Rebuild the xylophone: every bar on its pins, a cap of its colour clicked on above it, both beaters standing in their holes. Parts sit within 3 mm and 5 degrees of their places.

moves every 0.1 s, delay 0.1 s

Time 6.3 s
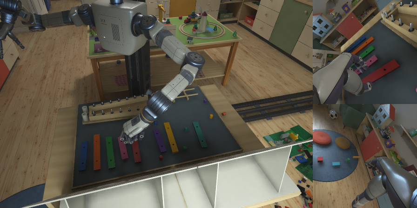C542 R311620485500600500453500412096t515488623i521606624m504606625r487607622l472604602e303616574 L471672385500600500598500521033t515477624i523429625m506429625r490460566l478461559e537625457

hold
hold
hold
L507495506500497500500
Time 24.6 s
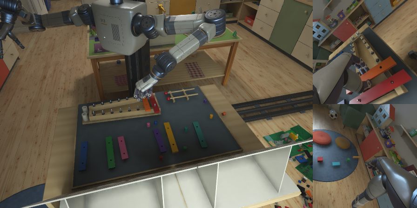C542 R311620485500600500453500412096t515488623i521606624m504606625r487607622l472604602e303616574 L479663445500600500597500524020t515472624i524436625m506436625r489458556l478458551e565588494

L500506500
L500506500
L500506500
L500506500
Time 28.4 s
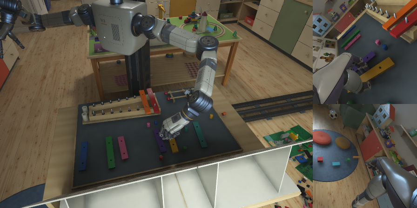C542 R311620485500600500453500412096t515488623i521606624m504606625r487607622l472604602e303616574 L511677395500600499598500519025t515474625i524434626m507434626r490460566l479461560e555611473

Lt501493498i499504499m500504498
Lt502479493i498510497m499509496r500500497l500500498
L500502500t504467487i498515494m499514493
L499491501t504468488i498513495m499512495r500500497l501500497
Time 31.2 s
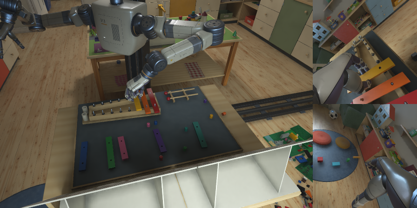C542 R311620485500600500453500412096t515488623i521606624m504606625r487607622l472604602e303616574 L469660442499600499597501525020t515472624i524436625m506436625r489457556l478458551e563597486

L500505500
L500506500
L500506500
L500506500
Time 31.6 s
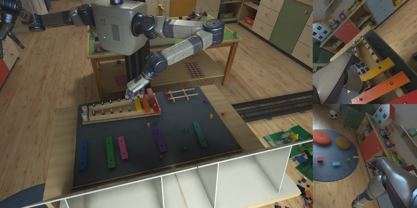C542 R311620485500600500453500412096t515488623i521606624m504606625r487607622l472604602e303616574 L469662442499600498597501525020t515472624i523436625m506436625r489457556l478458551e563597486

L500506500t502477492i499512496
L500506500
L500506500
L500506500
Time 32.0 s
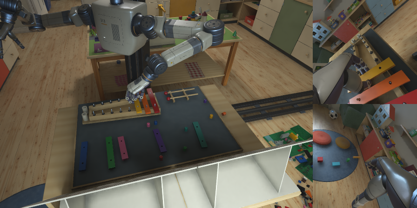C542 R311620485500600500453500412096t515488623i521606624m504606625r487607622l472604602e303616574 L469665442499600498597501525020t515472624i524436625m506436625r489457556l478458551e563597486

L500506500
L500505500
L500504500
hold
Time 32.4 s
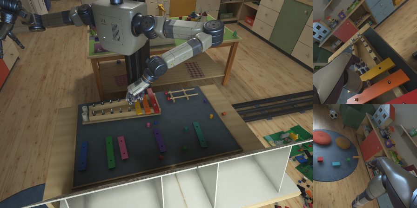C542 R311620485500600500453500412096t515488623i521606624m504606625r487607622l472604602e303616574 L469667442499600498597501525020t515472624i524436625m506436625r489457556l478458551e563597485

hold
Lt502483495i499509498m500508497
Lt501494499i500503499m500503499
Lt500501500i500499500m500499500
Lt500503500i500497500m500497500
Lt500503500i500496500m500496500
hold
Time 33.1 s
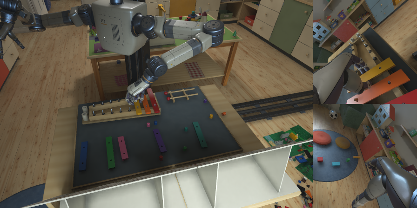C542 R311620485500600500453500412096t515488623i521606624m504606625r487607622l472604602e303616574 L469667442499600498597501525025t514474624i524434626m507434626r489457556l478458551e563598485

Lt500503500
hold
Lt500503500
Lt500504500
L500499500t500506500i500498500m500497500r500501502l500501501
L500490499m500498500l501502503
L499481495t501507501i499498500r500502506l501503504
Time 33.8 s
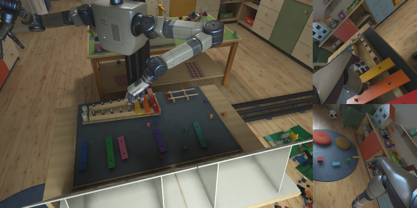C542 R311620485500600500453500412096t515488623i521606624m504606625r487607622l472604602e303616574 L469667442499600498597501525029t515475624i524431626m507431626r490457557l478458551e562598485

L494477481r500501504l501501505
L488480465501500500500t500499501
L482486450t500497500r500500502l501501502
L480493442r500500502l500500502
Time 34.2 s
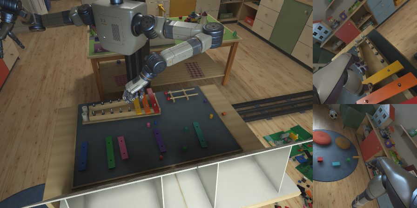C542 R311620485500600500453500412096t515488623i521606624m504606625r487607622l472604602e303616574 L467660436499600498597501525037t515481625i523429626m507429626r490459562l478461557e561601482

L480498440
L480501440500499499500t500499500r500500502l500500502e463532460
L480505441r500500502
L479508440l501500501
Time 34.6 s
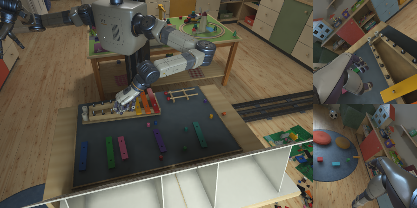C542 R311620485500600500453500412096t515488623i521606624m504606625r487607622l472604602e303616574 L460658414499600500597501525034t515478625i523429626m507429626r490459564l478461559e549616466

L479512440500500500500
L480515441r500501501
L481521443500499500500
L483526449
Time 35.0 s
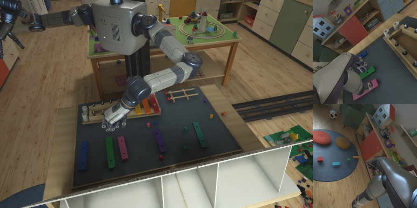C542 R311620485500600500453500412096t515488623i521606624m504606625r487607622l472604602e303616574 L452662391499600501597500525033t515477625i523429626m507429626r490459565l479461560e531624453

L488528463
L493527477499500499500
L498518489
hold
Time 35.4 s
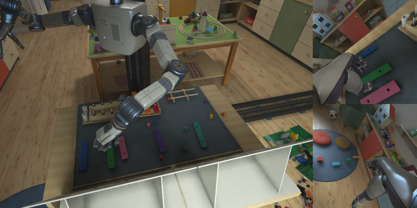C542 R311621485500600500453500412096t515488623i521606624m504606625r487607622l472604602e303616574 L446672376500600501597500526033t515477625i523429626m507429626r490460566l479461560e515629447

hold
hold
hold
hold
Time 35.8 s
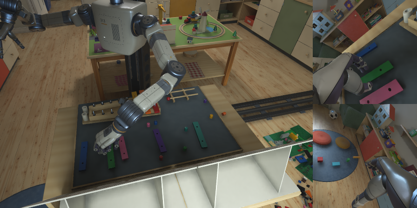C542 R311620485500600500453500412096t515488623i521606624m504606625r487607622l472604602e303616574 L446674375500600501597500526033t515477625i523429626m507429626r490460566l479461560e514629446

L501502499
L501505499499499500500
L501509499
L501511500t500494500i500506500m500506500
L501509500
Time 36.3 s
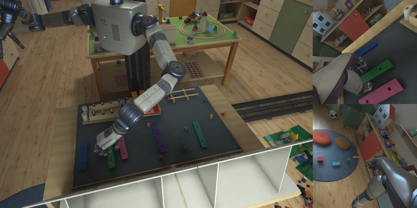C542 R311620485500600500453500412096t515488623i521606624m504606625r487607622l472604602e303616574 L447676375500600500596500527033t515477625i523429626m507429626r490460566l479461560e514630447

L500506500t500494500i500506500m500506500
Lt500494500i500505500m500505500
Lt500491498i500504499m499504498
Lt502478493i499509497m499509496r500500497l500500498
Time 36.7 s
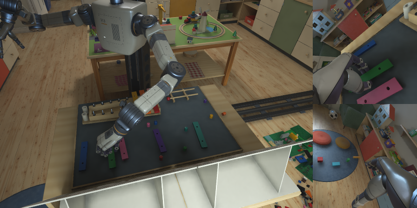C542 R311620485500600500453500412096t515488623i521606624m504606625r487607622l472604602e303616574 L447677375500600500596500527023t515474625i524436626m507435626r490460566l479461560e514631447

L500502500t503468487i498514495m499514493l501500497
L500492501t502475492i499509497m500509496r500500497
L500481505t502476491i498510496m500510495r500500497l501499497e509490500
L503470517t502476491i498512496m499511495r500500497
